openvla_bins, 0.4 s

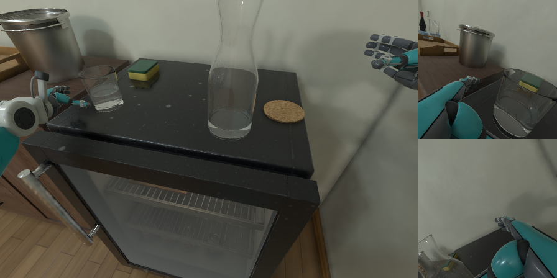R 218 -123 278, -87 -32 36, 48 -58 66, 63, tips 10 -25 70, 14 88 70, 2 88 71, -8 88 68, -21 83 54. L -298 -99 474, 60 -16 78, 75 43 -50, 63, tips 10 25 70, 14 -87 70, 3 -88 71, -8 -88 68, -20 -82 55. Camera 1165, 0 -75 -66

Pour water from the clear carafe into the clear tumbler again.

128 128 128 128 128 128 255 128 128 128 128 128 128 128 128 128 128 128 128 128 128 128 142 123 147 128 128 128 255 128 124 132 128 131 130 128 130 129 128 130 130 128 129 129
